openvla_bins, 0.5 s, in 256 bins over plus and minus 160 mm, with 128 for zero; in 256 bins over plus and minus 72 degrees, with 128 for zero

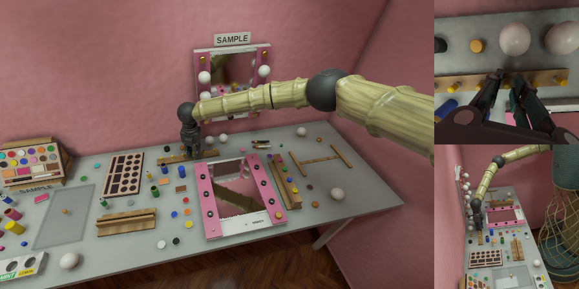R -112 38 945, 0 70 71, 99 10 -10, 24. Camera 1541, 0 -70 -72

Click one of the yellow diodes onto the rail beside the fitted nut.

128 128 128 128 128 128 8
